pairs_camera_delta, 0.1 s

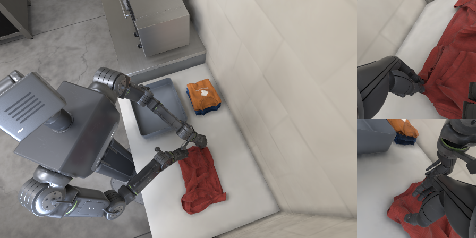R 8 209 1159, 9 37 93, 83 -54 13, 39, tips 12 13 105, 19 65 106, 2 64 106, -11 64 102, -23 67 92. L 132 163 1183, 4 40 92, -98 -16 11, 0, tips 13 -33 106, 19 -43 106, 2 -40 105, -10 -38 102, -23 -40 92. Base. Camera 1208, -5 -40 -92

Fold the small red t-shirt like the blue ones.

R: position x=+6 y=+1 z=+7 rotation rx=-0.7 ry=-0.3 rz=+1.1 grip=+7 thumb thumb_x=+0 thumb_y=-3 thumb_z=+0 index index_x=-1 index_y=+3 index_z=-1 middle middle_x=+1 middle_y=+4 middle_z=-1 ring ring_x=+0 ring_y=+3 ring_z=-1 little little_x=+1 little_y=+4 little_z=-1 | L: position x=+0 y=+0 z=+0 thumb thumb_x=+3 thumb_y=-28 thumb_z=-13 index index_x=-3 index_y=+15 index_z=-6 middle middle_x=+2 middle_y=+7 middle_z=-4 ring ring_x=+0 ring_y=-1 ring_z=+0 little little_x=+0 little_y=-1 little_z=+0 | base forward=+0 left=+0 turn_left=+0.0
